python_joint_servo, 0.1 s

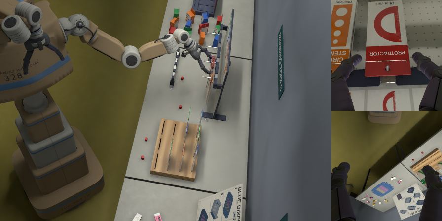R joints 156 -18 -124 50 62 107 -152, 253 49 593, 9 0 -100, 0 100 0, 126, tips 0 -74 146, 0 74 147. L joints 42 35 63 66 16 -71 -135, 347 850 248, 47 53 -71, -75 66 1, 91, tips 0 54 146, 0 -54 147. Torso joints 633. Base. Camera 1298 -160 1729, -45 36 -82, 54 84 7
right.servo_j([2.715, -0.317, -2.167, 0.876, 1.091, 1.872, -2.656])
right.gripper.move(0.126)
right.move_thumb(0.000, -0.074, 0.146)
right.move_index(0.000, 0.074, 0.147)
left.servo_j([0.735, 0.610, 1.106, 1.157, 0.280, -1.237, -2.351])
left.gripper.move(0.091)
left.move_thumb(0.000, 0.054, 0.146)
left.move_index(0.000, -0.054, 0.147)
torso.move(0.633)
base.move(0.000, 0.000, 0.000)

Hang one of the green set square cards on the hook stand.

right.servo_j([2.716, -0.315, -2.167, 0.878, 1.092, 1.871, -2.655])
left.servo_j([0.665, 0.541, 1.099, 1.355, 0.316, -1.352, -2.351])
left.gripper.move(0.092)
left.move_thumb(0.000, 0.055, 0.146)
